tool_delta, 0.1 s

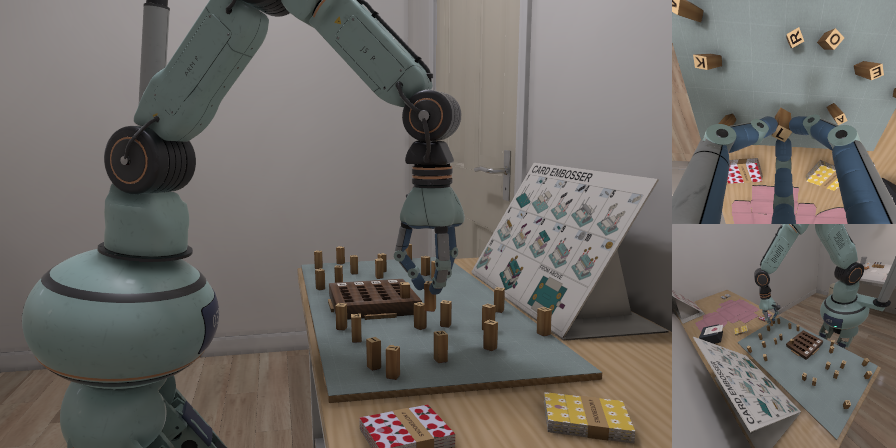R 141 241 798, 0 100 0, 94 0 -33, 16, tips 0 -16 146, 13 7 146, -14 7 146. Base. Camera 364, -1 18 98, 100 3 0

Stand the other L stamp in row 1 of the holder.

R554474499500501538485t500503499i494497497m507497497 B500500500
